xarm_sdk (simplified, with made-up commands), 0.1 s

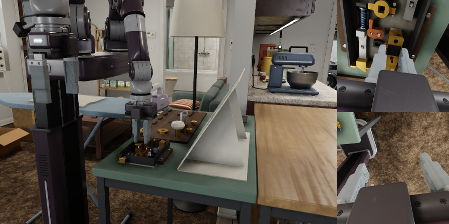R 189 -478 248, 1 1 -100, 0 -100 -1, 94. L 279 -178 44, 1 -1 -100, -100 10 -1, 24. Base. Camera 532 -983 352, -19 95 -25, 98 20 1
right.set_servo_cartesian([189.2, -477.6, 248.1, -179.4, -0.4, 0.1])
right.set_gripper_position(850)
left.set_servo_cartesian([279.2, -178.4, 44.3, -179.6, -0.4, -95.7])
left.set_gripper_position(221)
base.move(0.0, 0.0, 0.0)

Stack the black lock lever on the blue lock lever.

right.set_servo_cartesian([189.4, -477.6, 248.1, -179.4, -0.4, 0.1])
left.set_servo_cartesian([279.3, -178.5, 39.8, -179.2, -0.1, -95.4])
left.set_gripper_position(4)
base.move(0.1, 0.0, 0.0)
